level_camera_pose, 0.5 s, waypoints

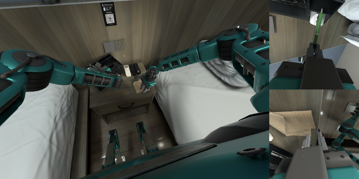R 63 535 375, -23 97 -1, 47 10 -88, 24. L -261 383 428, -78 11 61, -61 1 -79, 8. Camera 593, 0 82 57, 100 0 0
R516634344477597499547510412024 L435596357422511561439501421008

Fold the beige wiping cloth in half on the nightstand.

R516639344477597499547510412024 L435603357422510561439501421000
